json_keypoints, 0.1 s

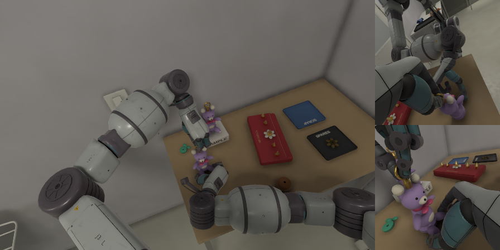R 565 352 18, 55 45 -71, 64 -77 1, 39, tips 23 18 153, 22 99 154, 9 55 79. L 596 372 161, 0 0 -100, 70 71 0, 0, tips 22 -50 152, 25 -66 154, 9 -54 87. Base. Camera 128 224 872, 61 22 -76, 15 -98 -16
{"right": {"points": [499.3, 298.2, 103.0, 546.3, 374.6, 18.0, 583.8, 329.5, 18.5], "thumb": [22.8, 18.0, 153.0], "index": [21.7, 98.7, 154.4], "middle": [8.7, 55.3, 78.6]}, "left": {"points": [596.7, 371.6, 281.4, 603.1, 379.1, 161.4, 589.1, 364.9, 161.4], "thumb": [22.1, -49.9, 151.9], "index": [25.0, -65.6, 154.0], "middle": [8.7, -54.5, 86.9]}, "base": [0.0, 0.0, 0.000]}

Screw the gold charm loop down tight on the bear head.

{"right": {"points": [500.0, 298.3, 101.8, 551.4, 369.1, 16.8, 579.5, 335.4, 17.0], "thumb": [22.7, 40.3, 149.6], "index": [23.2, 77.8, 151.5], "middle": [8.7, 55.4, 78.6]}, "left": {"points": [596.8, 372.0, 280.4, 603.0, 379.8, 160.4, 589.5, 364.8, 160.4], "thumb": [22.1, -48.9, 151.7], "index": [25.1, -66.4, 153.7], "middle": [8.7, -54.5, 86.8]}, "base": [0.0, -0.1, 0.000]}
